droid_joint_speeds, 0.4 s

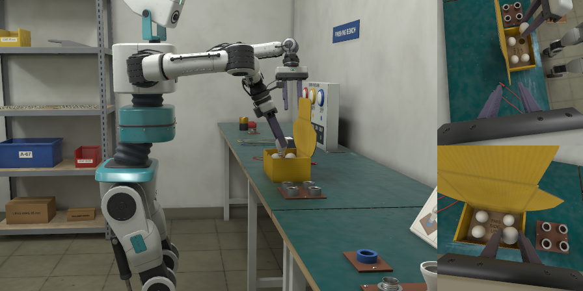R joints 96 20 -103 101 -112 75 84, 529 -45 139, 42 0 -91, 1 -100 1, 44. L joints 103 26 -97 48 -67 90 -66, 616 196 253, 1 -26 -97, -100 -2 0, 45. Torso joints 380. Base. Camera 215 -1751 393, 5 99 -15, 100 -5 0

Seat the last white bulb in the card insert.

[-0.04, -0.08, -0.08, -0.06, -0.05, -0.07, 0.05, 0.68, 0.00, 0.00, 0.00, 0.00, 0.00, 0.00, 0.00, 0.65, -0.001, 0.000, 0.000, 0.000]
